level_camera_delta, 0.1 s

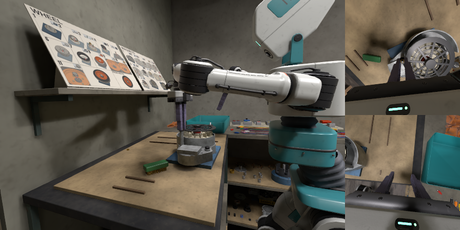R 320 89 1113, -35 93 14, 37 0 93, 60. L 37 142 738, 0 100 0, 65 0 76, 13. Base. Camera 1153, 0 11 99, 100 3 0

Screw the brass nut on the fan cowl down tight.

R500500500 L500500500500500500510 B500500500
